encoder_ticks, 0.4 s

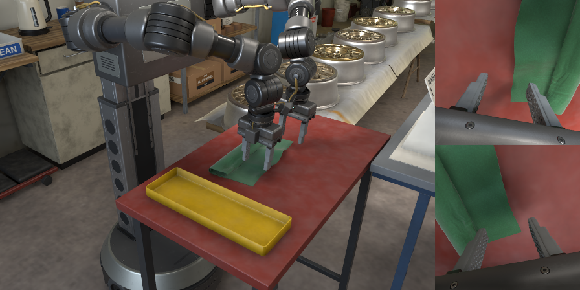R joints 101 6 -119 81 -65 18 74, 560 -86 61, -5 0 -100, 100 3 -5, 61. L joints 102 7 -120 83 -64 18 78, 556 98 61, -5 0 -100, -100 -3 5, 58. Torso joints 737. Base. Camera 1097 -855 642, -58 65 -50, 75 66 -1
3201,2111,698,2966,1307,2257,2888,61,3210,2129,687,2993,1319,2255,2932,58,737,0,0,2048

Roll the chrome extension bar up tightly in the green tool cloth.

3166,2093,679,2912,1320,2255,2860,35,3179,2137,688,3026,1332,2213,2955,35,737,0,0,2048
